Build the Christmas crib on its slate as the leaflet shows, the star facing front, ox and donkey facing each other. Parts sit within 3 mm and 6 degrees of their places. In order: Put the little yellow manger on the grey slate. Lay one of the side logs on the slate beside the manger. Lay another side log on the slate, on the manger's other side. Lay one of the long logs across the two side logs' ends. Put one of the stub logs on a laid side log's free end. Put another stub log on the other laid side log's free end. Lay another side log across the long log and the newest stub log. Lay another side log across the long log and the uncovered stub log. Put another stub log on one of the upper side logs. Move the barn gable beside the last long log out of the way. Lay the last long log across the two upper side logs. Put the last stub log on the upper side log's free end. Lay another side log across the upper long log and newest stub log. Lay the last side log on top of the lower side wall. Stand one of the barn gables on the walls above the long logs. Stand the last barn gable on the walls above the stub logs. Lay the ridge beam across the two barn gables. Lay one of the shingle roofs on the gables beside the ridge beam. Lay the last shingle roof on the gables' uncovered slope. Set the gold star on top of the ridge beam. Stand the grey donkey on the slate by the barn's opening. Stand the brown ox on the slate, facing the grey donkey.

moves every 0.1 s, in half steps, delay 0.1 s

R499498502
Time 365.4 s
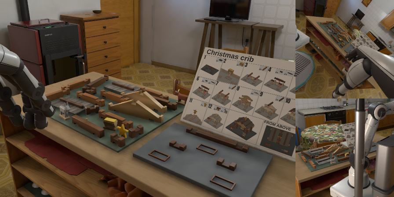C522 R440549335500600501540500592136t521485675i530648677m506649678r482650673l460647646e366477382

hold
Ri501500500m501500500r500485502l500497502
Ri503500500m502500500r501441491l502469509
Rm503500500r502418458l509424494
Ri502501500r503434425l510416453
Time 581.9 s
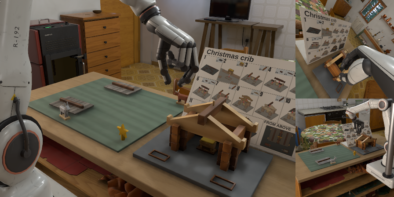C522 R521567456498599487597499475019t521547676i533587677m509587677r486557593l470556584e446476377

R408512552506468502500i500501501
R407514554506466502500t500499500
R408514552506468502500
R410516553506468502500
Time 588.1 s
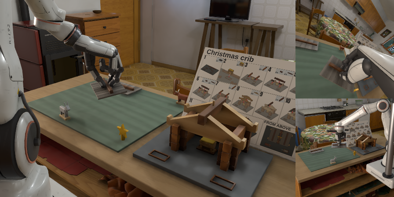C522 R468582489516599504594484530008t521550677i534579678m509579678r486559580l469559573e434476380

R586482447498538488500
R586482447498538490500
R586484447497536488500
R585488449497536488500
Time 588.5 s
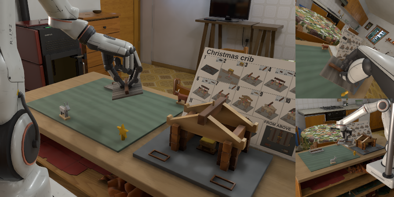C522 R487577477523597498597477503008t521550677i534579678m509579678r486561580l469559572e437476380

R587490448497536488500
R587490448496536489500
R588492446494538489500
R587494448494536489500
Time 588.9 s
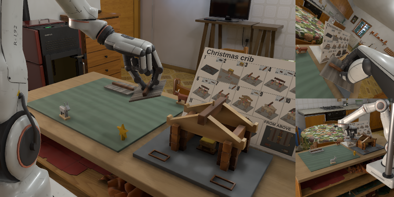C522 R503575467528595491594470482008t521550677i534579678m509579678r486561580l469559572e440477383

R590500447494536489500
R590502447494536489500
R584508451493532491500
R573516457492526492500
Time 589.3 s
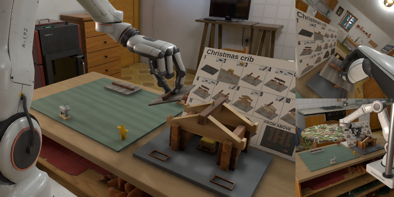C522 R524574454530593478582463456008t521550677i534579678m509579678r486561580l469559572e447480390

R554520466496518494500
R528518480498510495500
R510512491
R502504496
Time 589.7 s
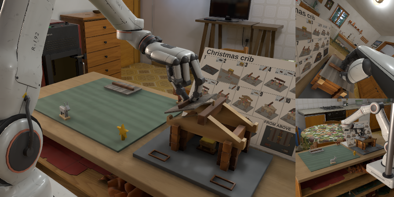C522 R535578447530591471574459446008t521550677i534579678m509579678r486561580l469559572e453484395

hold
hold
hold
hold
hold
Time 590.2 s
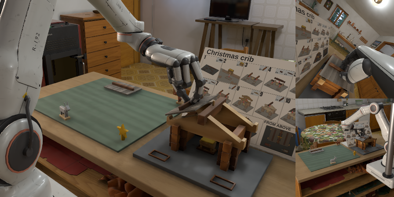C522 R536579447531591471573458447008t521550677i534579678m509579678r486561580l469559572e453484396

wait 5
R499500497498502499500
hold
R500504496499502497500
R502506494
R502508494500500500500
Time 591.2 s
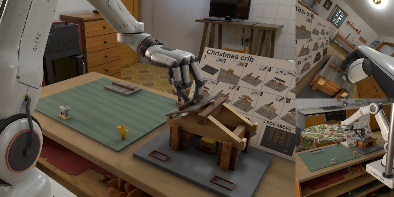C522 R536579447531590469572457446008t521550677i534579678m509579678r486561580l469559572e453485397

R504506495
hold
R501500498
R500498500
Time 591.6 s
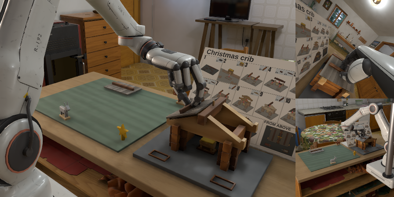C522 R536581446531590469572457446008t521550677i534579678m509579678r486561580l469559572e454485397

R502498501
R503500499503498497500
R500500496
R498500495505498498500
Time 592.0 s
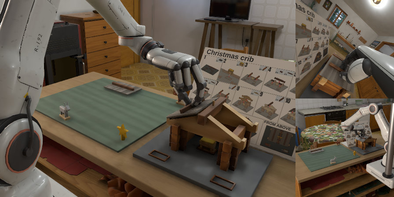C522 R537581447532590470572456446008t521550677i534579678m509579678r486561580l469559572e454485397

R498500495506498496500
R499500493503498497500
R498500495
R497502497
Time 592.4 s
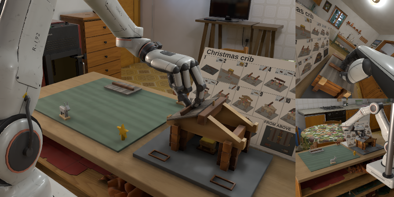C522 R537582446534590474572457446008t521550677i533579678m509579678r486561580l469559572e453484396

R498502499t500508498i499496499m500497499
R498502499t500503500i500499500m500499500
R499502497t500499500i500500499m500501500
Rt500498500i500501500
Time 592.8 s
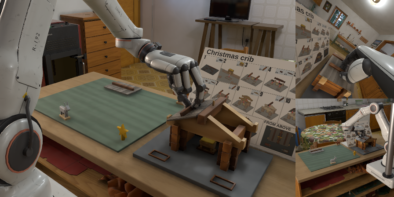C522 R536582446534590474572457446008t521550677i534579678m509579678r486561580l469559572e453484396

Rt500497500i500501500m500501500
Rt500497500i500502500m500502500
Rt500493500i500507500m500507500r500499502l500499502
Rt500491500i500508500m500508499r500498506
Rt500492500r500498505l501497507
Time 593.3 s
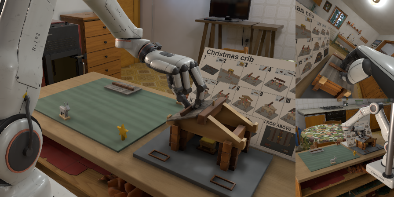C522 R536583446534590474572457446016t521547676i534583678m509584678r486560580l469559573e453484396

Rt500494500m500502500r500498509l501498505
R501496498
R496486500r500499506l500500502
R489474506t500502500i500498500m500498500r500500504l501499506
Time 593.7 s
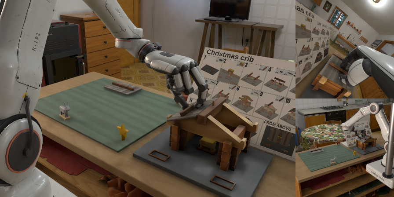C522 R536583446534590473572457446030t521539676i534589678m509590678r486557590l469556579e453484396

R478468525502494501500t500505500
R468470545503486503500
R456476566504476506500t500505500
R454484578505470509500t500502500i500498500m500498500r500500499l500500499
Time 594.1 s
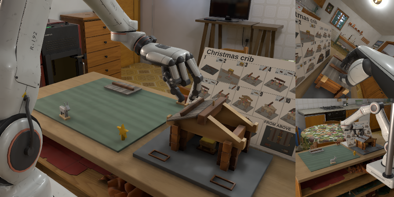C522 R532577452535591476575458449024t521542676i534587678m509588678r486557594l470555585e450483395

R453492584504466511500i500501500m501500500l500501500
R451496588504464511500t500501500i500501500m500501500l500501500
R452500586504464511500i500501500m500501500l500500501
R454502587506464511500
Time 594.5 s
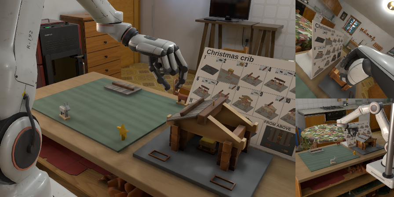C522 R522575471533593486588464468022t521545676i534588678m509587678r486557593l470556585e446483395

R454506587506464511500
R454508587504464511500l501500500
R457508586504466511500
R456508588503464512500
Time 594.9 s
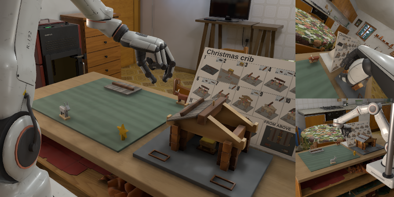C522 R512577491528596495595471491021t521545676i534588678m509588678r486557593l470555585e444484398

R457512586503464512500
R459512587502464512500
R459514587502464512500
R459516587502464510500
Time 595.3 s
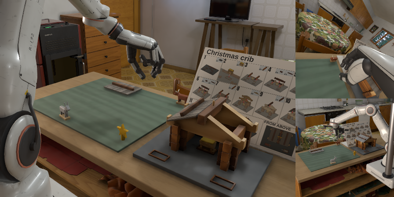C522 R503580508521598501597479513021t521545676i534588678m509588678r486557593l470556585e443487404

R459518587502464510500
R459520587500466511500
R460524587500466511500
R460528589500464511500
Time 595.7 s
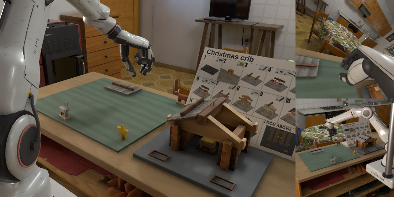C522 R493585530512599503590487541021t521545676i534588678m509588678r486557593l470556585e443494412

R461530586498464510500
R461534586499466508500
R462544584499468508500
R464552578499470508500
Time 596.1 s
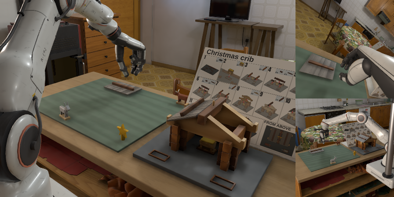C522 R484592549505600501577495563021t521545676i534588678m509588678r486557593l470556585e444506423

R474556561499476506500
R482554542502482505500
R492540523503490503500
R499526508
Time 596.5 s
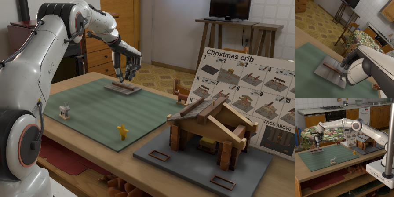C522 R477604563501600498564501576021t521545676i534588678m509588678r486557593l470556585e446523434

R502510501
hold
hold
hold
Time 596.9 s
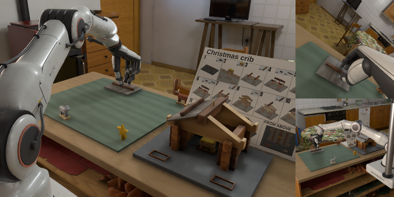C522 R476608565500600499563501577021t521545676i534588678m509588678r486557593l470556585e446526435

hold
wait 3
R499504497
R500512496502500501500
R502518496
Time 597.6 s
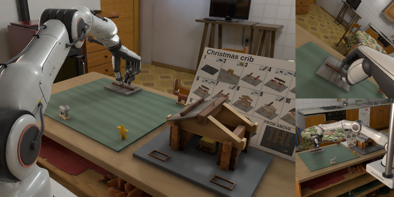C522 R476609565500600499563501577021t521545676i534588678m509588678r486557593l470556585e446525435

R502514496t500502500i500497500m500497500
R501510498t500504500i500495500m500495500
R499506497t500504500i500495500m500495500
Rt500504500i500494500m500495500
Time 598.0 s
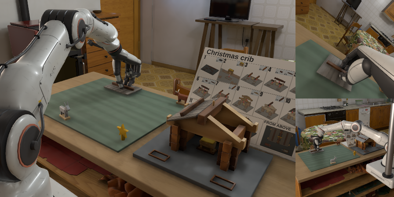C522 R477612565500600500563500577015t521548676i534584678m509584678r486557593l470556585e446526435

Rt500504500i500494500m500495500
Rt500504500i500499500m500499500
Rt500501499i499498499m500499499
R500498496t500505498i499496498m500497498r500500498l500500498
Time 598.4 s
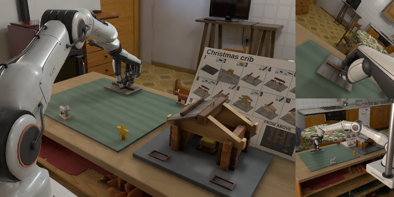C522 R477612565500600500563500577009t521550677i534581679m509581678r486557593l470556585e446526435

R502488496t501508497i499494498m499495498r500500496l500500496
R503472493t501509497r500500496l501500496
R513448480500504500500r500500496l501501496
R525432463499510502500r500500496l501501496
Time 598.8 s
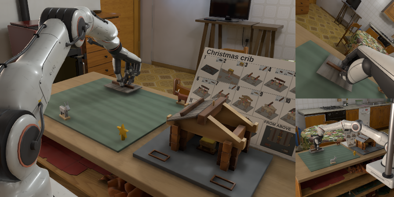C522 R477609564500600500564500577008t521551676i534580678m509580678r486557589l470556581e446525435

R538428447497516503500t501509498r500501496
R546434433496518505500r499501496l500501497
R550442424495520507500r499501496l500501497
R554446419493522506500
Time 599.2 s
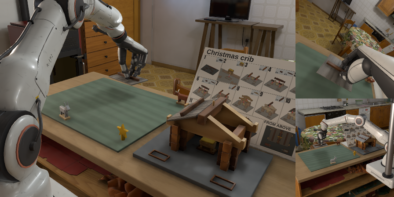C522 R485595552497600499572503569008t521551676i534580678m508580678r486558584l470557576e448512427

R554452419493524506500m500496498r500501497l500501497
R555456417493524506500
R559458414495524507500
R559458414495524507500r499502499l500501499
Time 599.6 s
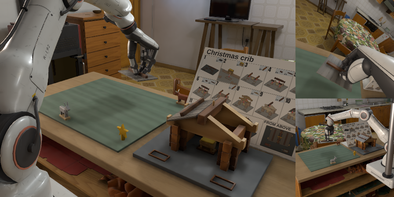C522 R495586537493600497582508557008t521551676i534580678m509580678r486559581l469559573e451499417

R559460412495524507500
R559464414493524506500
R559466412495526507500
R560468410495526507500
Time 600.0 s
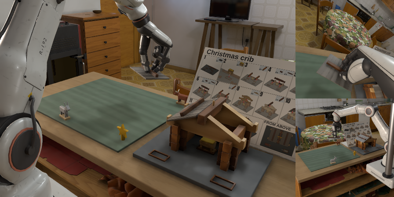C522 R508577517487599497591513539008t521551676i534580678m509580678r485560580l469560572e454491406

R558468410495524507500
R558470412497524507500
R558472412497526507500
R560474410497526507500
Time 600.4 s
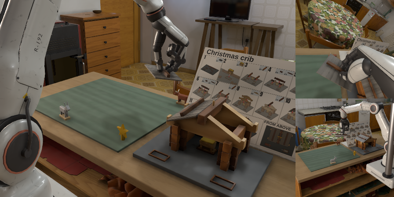C522 R520571498481598500596519521008t521551676i534580678m509580678r485560580l469560572e456485396

R561476409497526507500
R559478408497526507500
R559478408499526508500
R559480408499526508500
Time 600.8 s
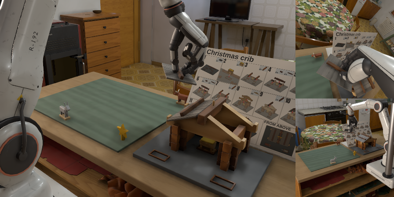C522 R532566479476597503597524502008t521551676i534580678m509580678r485560580l469560572e458481387

R560482406499528508500
R558486405499528508500
R557488407501526507500
R558492405501526507500
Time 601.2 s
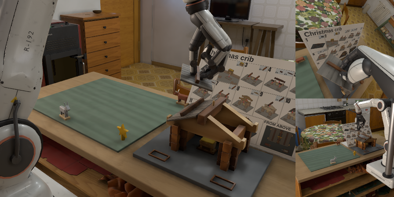C522 R544563459471595510594530483008t521551676i534580678m509580678r485560580l469560572e460479380

R559496403501528507500
R556498404501530507500
R554504404501530507500
R551514407501528507500
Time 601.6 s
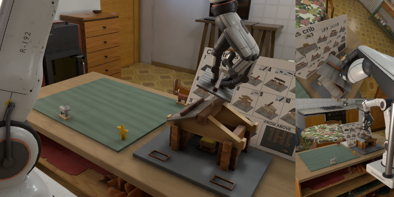C522 R557562440468593519586537464008t521551676i534580678m509580678r485560580l469560572e462478375

R545532410502528505500
R534550421502528505500
R514562447503522503500
R497566477502512501500
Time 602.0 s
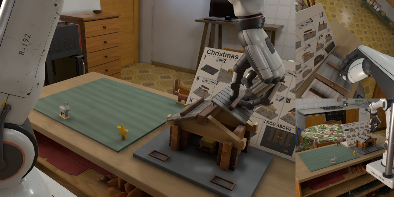C522 R565571422469591528575542448008t521551676i534580678m509580678r485560580l469560572e467479371

R488548497500506500500
R489524504498502499500
R495508502
hold
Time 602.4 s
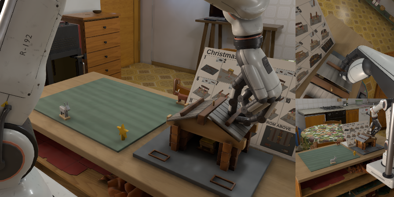C522 R564580422469590530573543446008t521551676i534580678m509580678r485560580l469560572e468479371

R498498499
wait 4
R496498498
hold
hold
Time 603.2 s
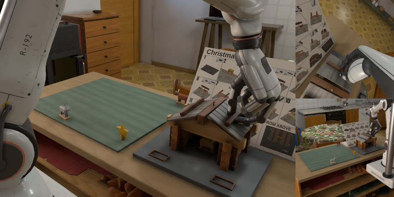C522 R563580422469591530573542446008t521551676i534580678m509580678r485560580l469560572e467479371

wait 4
R500498500501502498500
R500498500503502497500
R497502501
R496506500
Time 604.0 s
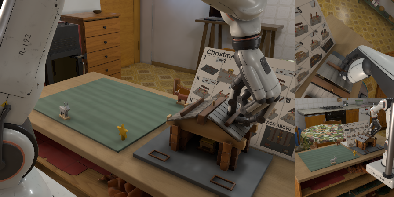C522 R564580422471590531573542446008t521551676i534580678m509580678r485560580l469560572e467479370

R495506502
R495506502
R496504500
hold
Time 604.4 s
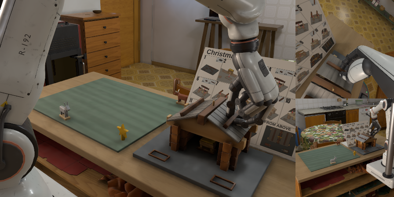C522 R563582422471590531573542446008t521551676i534580678m509580678r485560580l469560572e467479370

R496498494
hold
R497498497497498501500
R498498499495498502500
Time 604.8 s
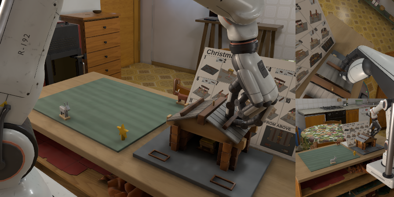C522 R562582422471590531573542446008t521551676i534580678m509580678r485560580l469560572e466479370

R499500502494498504500
R499502502496498505500
R501502503t500509497i499494498m500497499r500501499
hold
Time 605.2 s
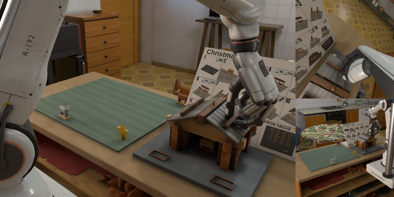C522 R562583422468591527572542445008t521551676i534580678m509580678r485560580l469560572e468480372

R500500500
R499502497t500507498i499496499m500497499
R499502497t500502500i500499500m500499500
R498500499t500499500i500501500m500501500
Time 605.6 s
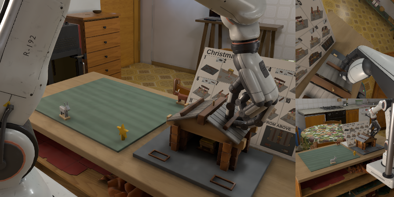C522 R563583422468591527572542445008t521551676i534580678m509580678r486561579l469560572e469480372

Rt500499500i500501500m500502500
Rt500499500i500502500m500503500
R498500499t500498500i500503500m500503500
Rt500494500i500508500m500507500r500499502l500499502
Rt500492500i500508500m500509500
Rt501492500i499506500r500498508l501497507
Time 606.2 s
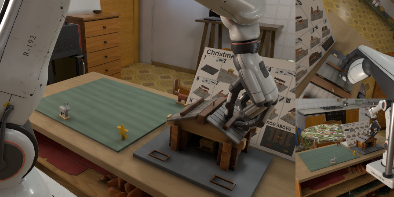C522 R563583422468591527572542445016t521547676i534585678m509585678r486560580l468559573e469480372

Rt501494500i499504499m500502500r500498506l502496506
R499492497t501496500l501498507
R505480493t500501500i501500500r500499507l501500506
R501464492498504499500t500504501i500498501m500496501
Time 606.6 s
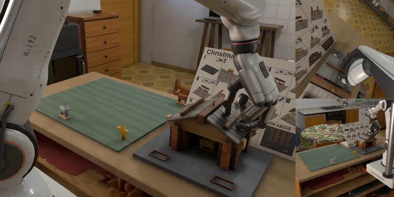C522 R563583422467591527572542445031t522539676i533591677m509591678r486558587l469555580e469480372

R487452494497514497500i500497500m500496500
R469452502496524494500t500505500i500495500m500496500
R450464509493530495500t500502500i500499500
R438478517492534494500t500506498i500498499m500497499r500500499l500500498
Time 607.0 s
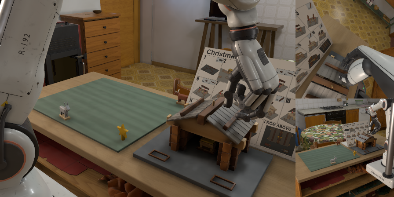C522 R561574422473592529568539438023t522544677i534588678m509587678r486557593l470556585e465478371

R433486519491534496500t499501500i500499500m500499500r500500501l500499500
R432490521493534497500t500504499i500498500m500498499r500500499l500500499
R434494522493534497500t500506499i499497500m500497499r500500496l501501496
R431498523490534498500t500499500i500501500m500501500r500500501l501500500
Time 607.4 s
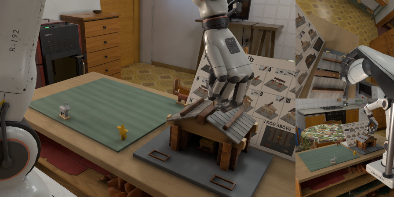C522 R548571426485594529551533420017t522547676i534586678m509585677r486557593l469555584e457476370

R431502523489534500500t499498501i500501500
R433504524491534501500r500500503
R433506524491534501500l500500501
R431506523490534502500
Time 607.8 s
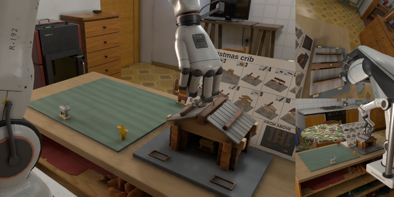C522 R535571431495597525529526408017t521548677i533586678m509585677r486557594l470555584e453475372

R431508525490534502500
R431510525490534502500
R433514525490534502500
R432516527492536503500
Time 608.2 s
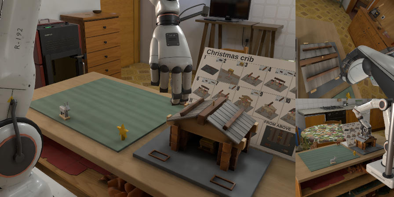C522 R521572436502598518504518402017t521548677i533586678m509585677r486557594l470555585e453477377

R430518527491536505500
R433520525491534505500
R433524524491534505500
R433526524493534506500
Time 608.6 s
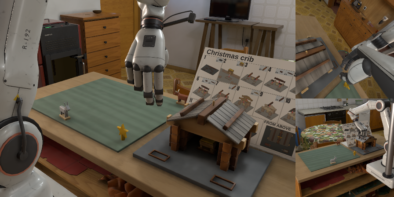C522 R506576441505599510478511403017t521548677i533586678m509585677r486557594l470555585e454479384

R433530524493534506500
R433538525492536508500
R433548525494534508500
R440556522495530507500
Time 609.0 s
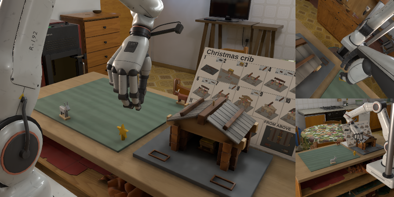C522 R492583447504600503453504412017t521548677i533586678m509585677r486557594l470555585e455482391

R454562515498524506500
R472554510499516506500
R486538503
R496520498
